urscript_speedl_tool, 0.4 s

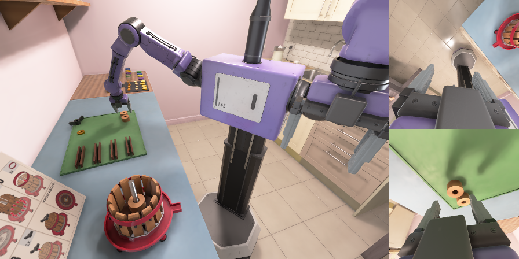R -440 528 991, -4 93 36, -99 1 -12, 73. L 222 200 236, 0 100 0, -81 0 58, 94. Base. Camera 1468, 1 56 83, 100 -2 0

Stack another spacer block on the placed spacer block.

speedl(in_tool([0.000, 0.000, 0.002, -0.02, -0.01, 0.00]), a=5) # right
rq_move(56) # right
speedl(in_tool([0.000, 0.000, 0.000, 0.00, 0.00, 0.00]), a=5) # left
rq_move(0) # left
set_base([0.000, 0.000, 0.000])
